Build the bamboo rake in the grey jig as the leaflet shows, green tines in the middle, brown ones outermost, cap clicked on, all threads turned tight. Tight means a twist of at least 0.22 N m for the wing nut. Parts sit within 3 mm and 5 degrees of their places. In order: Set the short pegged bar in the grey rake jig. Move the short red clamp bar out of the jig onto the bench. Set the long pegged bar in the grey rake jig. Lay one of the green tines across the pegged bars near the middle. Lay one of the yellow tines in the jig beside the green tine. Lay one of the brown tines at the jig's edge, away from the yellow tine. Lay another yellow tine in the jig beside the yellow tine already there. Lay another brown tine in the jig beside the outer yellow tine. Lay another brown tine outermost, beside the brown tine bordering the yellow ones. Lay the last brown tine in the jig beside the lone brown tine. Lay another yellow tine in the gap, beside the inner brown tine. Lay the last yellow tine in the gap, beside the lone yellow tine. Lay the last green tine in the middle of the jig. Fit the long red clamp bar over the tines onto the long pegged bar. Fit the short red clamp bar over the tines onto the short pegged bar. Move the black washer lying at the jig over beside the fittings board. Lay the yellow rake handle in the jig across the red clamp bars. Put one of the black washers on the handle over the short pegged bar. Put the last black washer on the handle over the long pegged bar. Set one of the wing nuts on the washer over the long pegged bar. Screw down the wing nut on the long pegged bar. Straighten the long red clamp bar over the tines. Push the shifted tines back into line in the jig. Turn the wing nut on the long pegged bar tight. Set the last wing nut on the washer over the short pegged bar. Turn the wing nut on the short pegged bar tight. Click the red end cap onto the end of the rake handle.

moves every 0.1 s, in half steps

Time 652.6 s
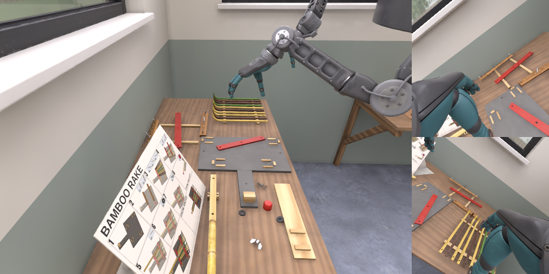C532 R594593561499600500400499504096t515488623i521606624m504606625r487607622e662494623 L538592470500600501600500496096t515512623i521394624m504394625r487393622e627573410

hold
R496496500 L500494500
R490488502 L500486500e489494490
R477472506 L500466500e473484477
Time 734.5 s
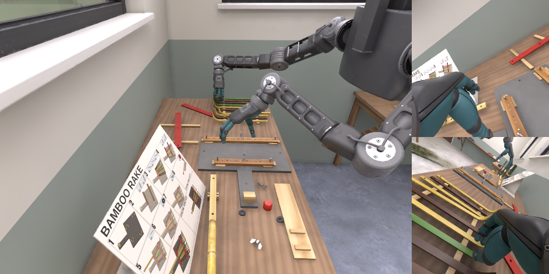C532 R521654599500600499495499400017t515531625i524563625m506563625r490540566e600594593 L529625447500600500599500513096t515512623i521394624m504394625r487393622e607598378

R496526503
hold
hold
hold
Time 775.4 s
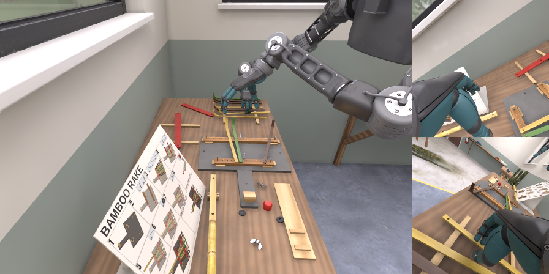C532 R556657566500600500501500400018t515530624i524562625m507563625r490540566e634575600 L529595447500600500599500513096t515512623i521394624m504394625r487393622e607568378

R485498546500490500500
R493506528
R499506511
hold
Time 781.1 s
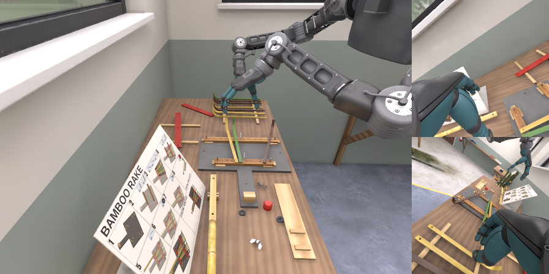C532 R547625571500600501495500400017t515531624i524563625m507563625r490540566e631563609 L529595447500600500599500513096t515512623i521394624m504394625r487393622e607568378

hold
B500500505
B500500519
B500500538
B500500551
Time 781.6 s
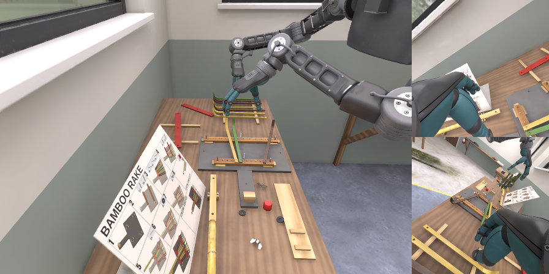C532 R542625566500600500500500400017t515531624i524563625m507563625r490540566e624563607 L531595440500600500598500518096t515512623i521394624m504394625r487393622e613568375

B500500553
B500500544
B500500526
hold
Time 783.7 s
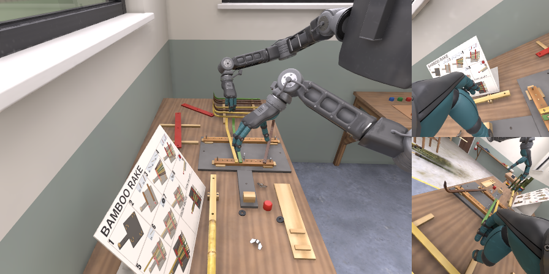C532 R532647550500600500513500401017t515531624i524563625m507563625r490540566e609583600 L536617424500600500595500530096t515512623i521394624m504394625r487393622e626588370

R500542500e500542500 L500542500e500542500
R500540500e500542500 L500542500e500542500
R500532500e501538503 L500534500e498540499
R500518500e500526504 L500518500e496528498
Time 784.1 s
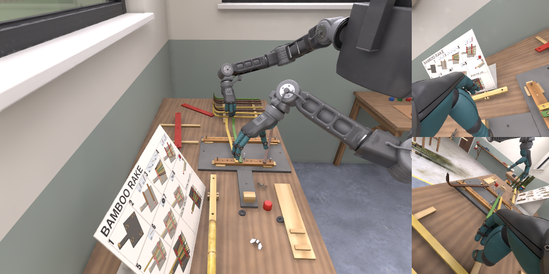C532 R532655550500600500513500401017t515531624i524563625m507563625r490540566e609591601 L537625424500600500595500530096t515512623i521394624m504394625r487393622e626596370

hold
hold
hold
hold
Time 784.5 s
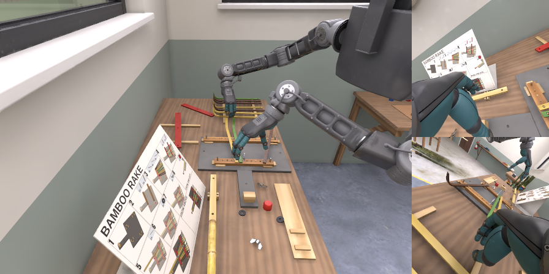C532 R532655550500600500513500401017t515531624i524563625m507563625r490540566e609593601 L536625424500600500595500530096t515512623i521394624m504394625r487393622e626598370

R499500502
R496494507500502500500
R490488515500504500500
R479486537500508500500
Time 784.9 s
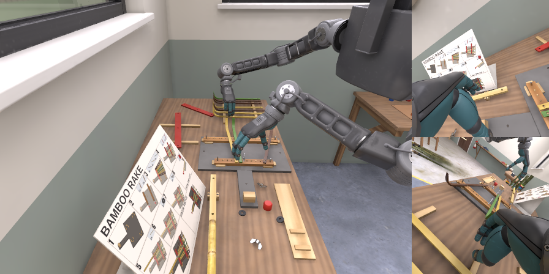C532 R531654552500600500511500401017t515531624i524563625m507563625r490540566e609592601 L537625424500600500595500530096t515512623i521394624m504394625r487393622e626598370

R468488558500514500500
R457492579500520500500
R450500589500524500500
R455510580500520500500
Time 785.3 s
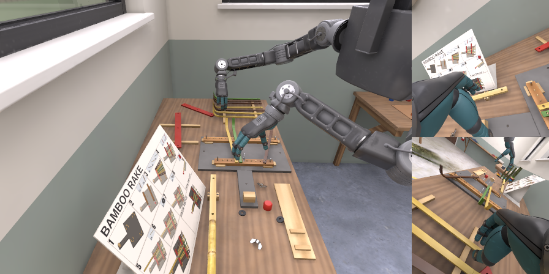C532 R522652568500600500496500400017t515531624i524563625m507563625r490540566e607590602 L537625424500600500595500530096t515512623i521394624m504394625r487393622e626598370

R467520560500516500500
R482528531
R495526511
R500516500
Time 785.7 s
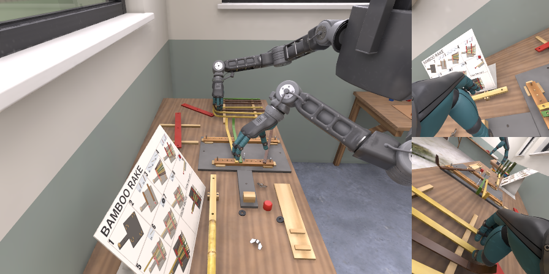C532 R519657574500600500491500400017t515531624i524563625m507563625r490540566e604592599 L537625424500600500595500530096t515512623i521394624m504394625r487393622e626598370

hold
R500502500
hold
R500502500
R500510500
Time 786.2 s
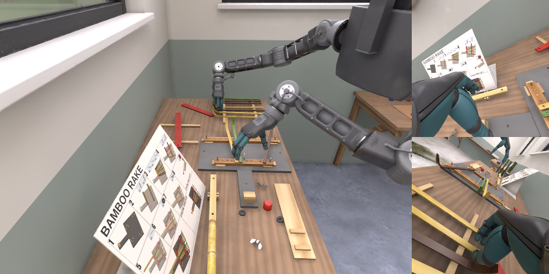C532 R519658574500600500492500400017t515531624i524563625m507563625r490540566e605593599 L536625424500600500595500530096t515512623i521394624m504394625r487393622e626598370

R500520500
R500526500
R500526500t500504500i500495500m500494500
R500516500
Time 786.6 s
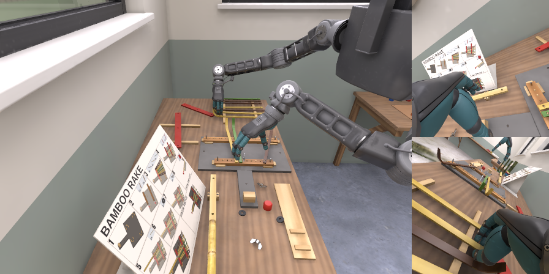C532 R519663574500600500492500400013t515533624i524560625m507560626r490540566e604595597 L536625424500600500595500530096t515512623i521394624m504394625r487393622e626598370

Rt500504500i500495500m500494500
Rt500499500i500495500m500499499
Rt500503499i500498499m500497498
Rt501510497i499497498m499495498r500500498
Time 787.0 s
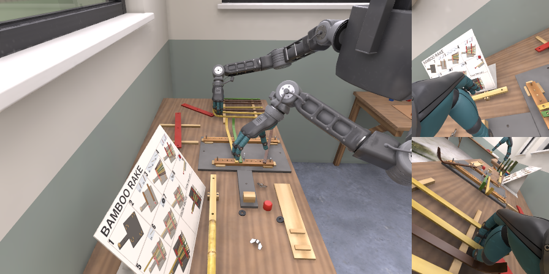C532 R519663574500600500492500400010t515532624i524557625m507557625r490540566e604595597 L536625424500600500595500530096t515512623i521394624m504394625r487393622e626598370

Rt501517495i499495498m499493498r500500497
Ri499494498m499493497
Ri499493498m500492497r500500497
Rt501515495i498492497m500492496r500500497
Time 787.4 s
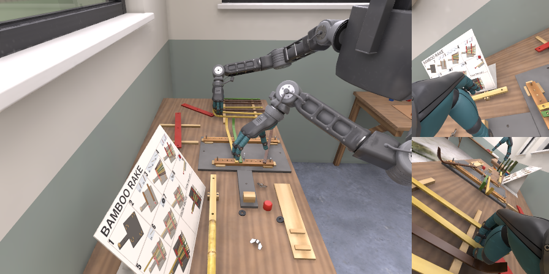C532 R519663574500600500492500400008t515534624i524558625m506557626r490540562e604595597 L536625424500600500595500530096t515512623i521394624m504394625r487393622e626598370

Rr500500497
Rr500500497
R500498500
R500488500i499493498r500501497
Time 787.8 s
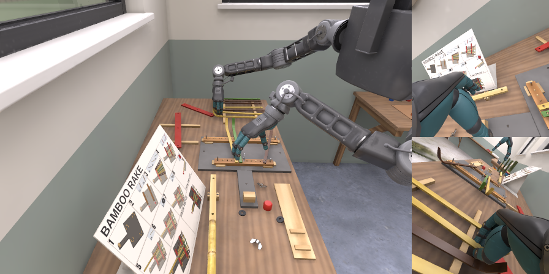C532 R519663574500600500492500400008t515534624i523558625m507557625r490540558e604595597 L537625424500600500595500530096t515512623i521394624m504394625r487393622e626598370

R500476500
R498460499
R499444497500502500500r499501499
R498422490501508498500e511462528
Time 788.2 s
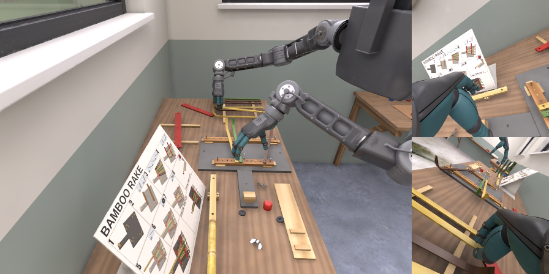C532 R519653574500600500490500400008t515534624i523558625m507557625r490542556e605592600 L536625424500600500595500530096t515512623i521394624m504394625r487393622e626598370

R499410475501518498500e519454534
R498416447500536500500e528462532
R501436420500554500500e536476525
R502464400500568500500
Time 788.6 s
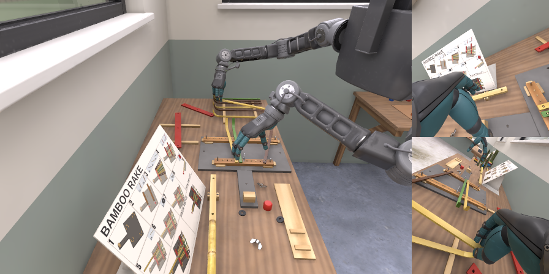C532 R519638562500600502462501407008t515534624i523558625m507557625r489542556e610584606 L536625424500600500595500530096t515512623i521394624m504394625r487393622e626598370

R500486390501574503500e525510504
R499498387499576502500e518556478
R500500386499576502500e505584455
R498500385499576502500e488586440
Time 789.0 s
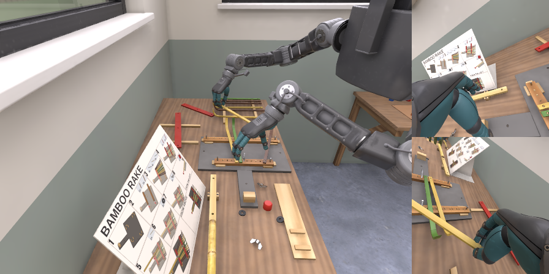C532 R519637539500600502421501439008t515534624i523558625m507557625r489542556e613593603 L537625424500600500595500530096t515512623i521394624m504394625r487393622e626598370

R495504390501576503500e475584426
R495512403500568504500
R497524418500558504500
R498542443501540503500
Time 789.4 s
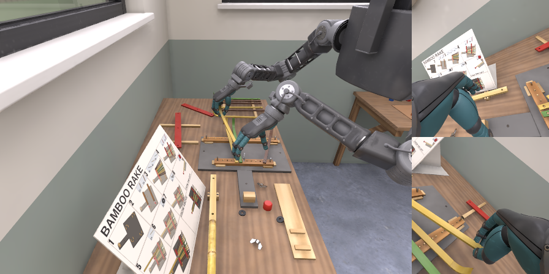C532 R518641520499600502402499480008t515534624i523558625m507557625r489542556e608609587 L537625424500600500595500530096t515512623i521394624m504394625r487393622e626598370

R498554465502526501500
R499550488
R501536498
R501518503
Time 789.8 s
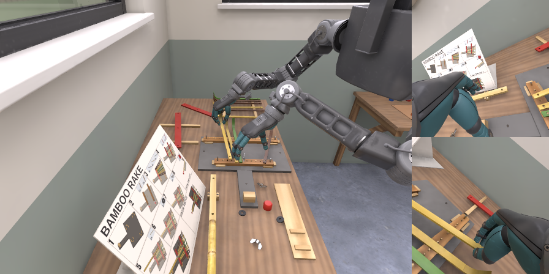C532 R518650517499600503401500488008t515534624i523558625m507557625r489542556e609614580 L537625424500600500595500530096t515512623i521394624m504394625r487393622e626598370

hold
Ri499493497m499493497r500501500
R500500500
R500502500
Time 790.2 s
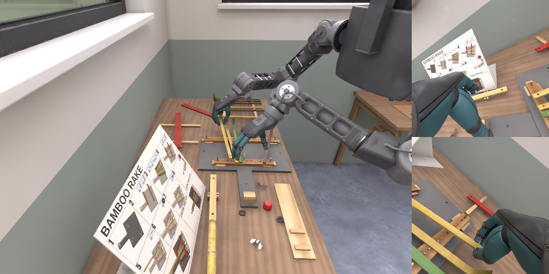C532 R518650517499600503401499487008t515534624i524558625m506557625r489543556e609615580 L536625424500600500595500530096t515512623i521394624m504394625r487393622e626598370

R498506499498498499500
R497512501496496498500
R497518501496494498500
R497522501496496498500
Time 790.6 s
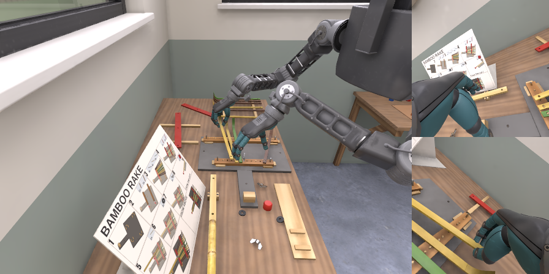C532 R517653517500600501401500484008t515534624i524558625m506557625r489543556e609614580 L536625424500600500595500530096t515512623i521394624m504394625r487393622e626598370

R500522500
R501518498
hold
R500504500
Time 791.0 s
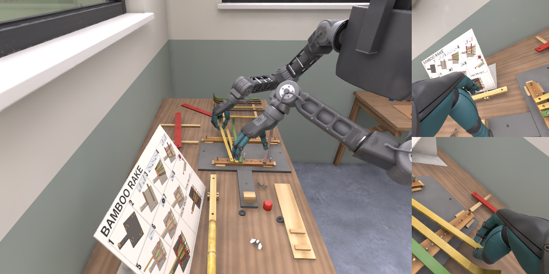C532 R517656517501600501401501484008t515534624i524558625m506557625r489543556e610615580 L537625424500600500595500530096t515512623i521394624m504394625r487393622e626598370

hold
R499500502500498500500
R500500500
hold
hold
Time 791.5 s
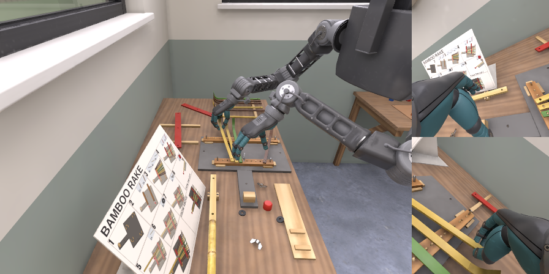C532 R517656517500600501401501483008t515534624i524558625m506557625r489543556e610615580 L536625424500600500595500530096t515512623i521394624m504394625r487393622e626598370

R500502500
R500504500502498501500
R500504500
hold
